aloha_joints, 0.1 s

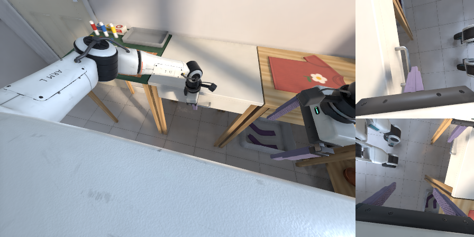R joints 108 68 -105 131 -85 83 -28, 352 -254 912, 5 5 -100, 100 0 5, 128. L joints 80 10 -109 66 -90 57 -33, 540 18 716, 9 -15 -98, -100 0 -9, 0. Torso joints 324. Base. Head 14 60. Camera 134 17 1276, 48 12 -87, 25 -97 0
[1.400, 0.180, -1.911, 1.157, -1.579, 0.991, -0.568, 0.00, 1.879, 1.183, -1.831, 2.278, -1.485, 1.451, -0.494, 1.00, 0.324, 0.000, 0.000, 0.000, 0.251, 1.051]

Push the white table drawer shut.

[1.399, 0.177, -1.907, 1.141, -1.575, 0.992, -0.583, 0.00, 1.879, 1.184, -1.831, 2.278, -1.485, 1.450, -0.494, 1.00, 0.324, 0.000, 0.000, 0.000, 0.249, 1.049]
